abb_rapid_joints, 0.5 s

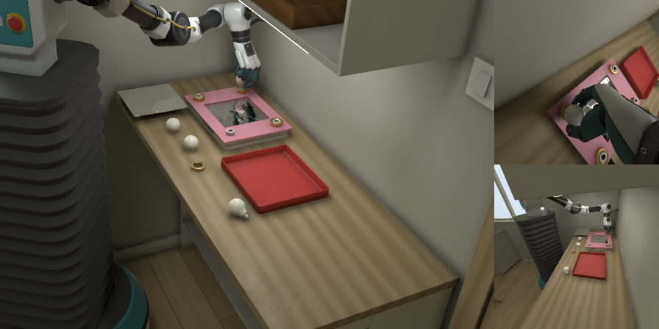R joints 45 22 40 1 -92 109, 514 -491 91, 21 30 -93, -54 -75 -37, 38, tips 15 20 125, 24 73 126, 6 73 126, -9 41 65, -21 39 60. Torso joints 431. Base. Camera -1414 -757 1033, 83 10 -55, 16 -99 6
MoveAbsJ [44.7,22.1,39.7,1.1,-91.7,109.1], vmax, fine, tool0;
g_MoveTo 38.0;
Set_thumb [14.6,20.3,124.8];
Set_index [24.2,73.1,126.0];
Set_middle [5.8,73.4,126.4];
Set_ring [-9.5,40.5,65.4];
Set_little [-21.4,39.2,59.6];
Set_torso [430.8];
Set_base [0.0,0.0,0.0];

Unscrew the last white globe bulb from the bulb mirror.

MoveAbsJ [38.3,24.5,50.0,5.8,-83.6,60.8], vmax, fine, tool0;
g_MoveTo 20.3;
Set_thumb [16.7,45.8,118.0];
Set_index [22.6,58.5,122.4];
Set_middle [5.8,59.4,121.4];
Set_ring [-9.6,40.4,59.8];
Set_little [-20.4,40.3,55.1];
